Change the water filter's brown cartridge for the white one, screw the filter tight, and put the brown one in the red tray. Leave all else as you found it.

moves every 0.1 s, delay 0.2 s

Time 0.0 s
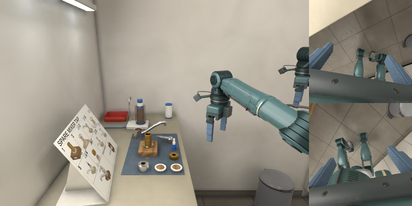C517 R658569456499600500567500574110e729535474 L558585419499600500566500575110e587551353

hold
L501501495
L502503487
L502505476
L504508467
L505509461
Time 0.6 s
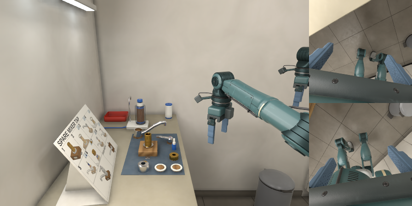C517 R658569456499600500567500574110e729535474 L559586414499600500566500575110e586551346

L505510458
L505509459e501509458
L505508462e503509463
L504507470
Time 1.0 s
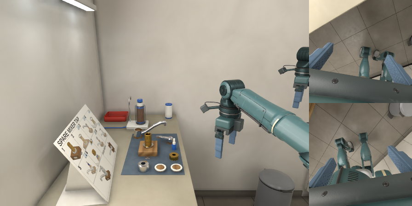C517 R658569456499600500567500575110e729535474 L561591396499600501566500575110e585555326

L502505478
L501503488
L501501496
hold
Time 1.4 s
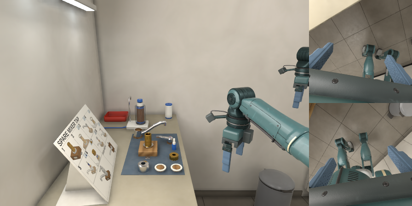C517 R658569456499600500567500574110e729535474 L562593385499600501566500575110e585559317

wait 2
R500497500e500497500 L500497500e500496500
R500492500e500492500 L500492500e500492500
R500488500e500487500 L500488500e500487500
R500484500e500483500 L500484500e500483500
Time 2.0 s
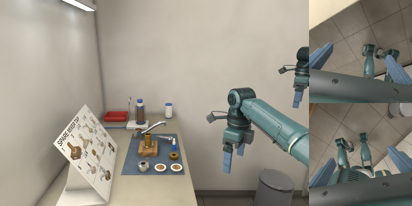C517 R658567456499600500567500574110e729533474 L562592385499600500566500575110e586557317

R500479500e500480500 L500479500e500480500
R500475500e499479499 L500475500e500478501
R500475500e499479499 L500475500e501478501
R500478500e500480500 L500478500e500479500
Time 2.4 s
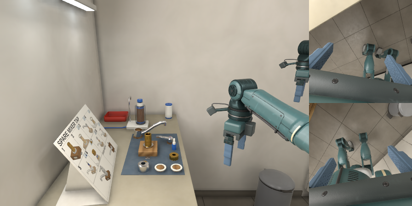C517 R658559456499600500567500574110e729525474 L562584385499600500566500575110e586548317

R500480500e500480500 L500480500e500480500
R500481500e500480500 L500480500e500480500
R500480500e500480500 L500480500e500480500
R500481500e500480500 L500481500e500480500
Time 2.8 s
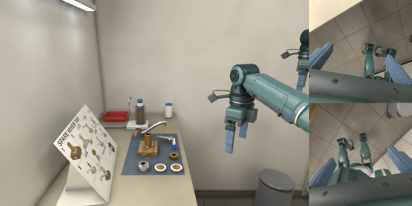C517 R658549456499600500567500575110e729516473 L562574385499600500566500575110e586539317

R500480500e500480500 L500480500e500480500
R500481500e500480500 L500481500e500481500
R500480500e500480500 L500480500e500480500
R500479500e500480500 L500479500e500480500
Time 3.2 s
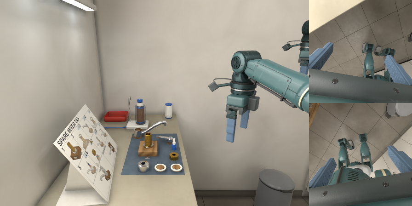C517 R658540456499600500567500575110e729507473 L562564385499600500566500575110e586530317

R500480500e500480500 L500481500e500480500
R500481500e500480500 L500481500e500480500
R500481500e500480500 L500480500e500480500
R500481500e500480500 L500480500e500480500
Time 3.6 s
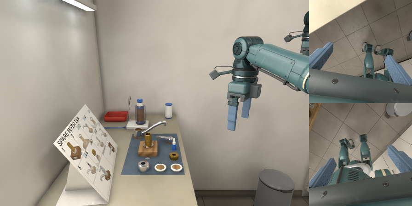C517 R658531456499600500567500574110e729498473 L562556385499600500566500575110e586521317

R500480500e500480500 L500480500e500480500
R500479500e500480500 L500480500e500480500
R500481500e500481501 L500481500e500481500
R500481500e500480501 L500481500e500481500
